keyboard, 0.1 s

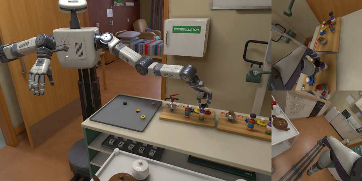R -429 342 868, 0 100 0, -4 0 -100, 96, tips 15 -12 123, 21 106 124, 4 106 125, -13 107 122, -28 104 102. L 377 521 1007, 0 100 0, -97 0 -24, 22, tips 15 -28 125, 24 -65 126, 7 -65 126, -10 -40 66, -22 -39 60. Base. Camera 640, -1 39 92, 100 2 0

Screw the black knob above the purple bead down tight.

L> x15 thumb 1 -4 -3 index -1 1 -1 middle 0 2 -2 ring 0 0 -2 little -1 0 -2
